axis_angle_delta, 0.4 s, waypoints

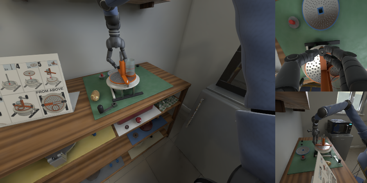R 772 -8 143, 0 1 -100, 4 -100 -1, 13, tips 0 -18 175, 15 17 177, -15 18 177. Base. Camera 142 -20 387, 78 -15 -61, -20 -98 0

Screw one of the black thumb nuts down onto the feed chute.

position: 0.2 -0.2 0.1; rotation: 0.00 0.01 -1.00 46.6; gripper: 0.0; thumb: 0.0 1.7 -0.8; index: 0.0 -1.4 -0.6; middle: 0.0 -1.5 -0.7
base: 0.0 0.0 0.0
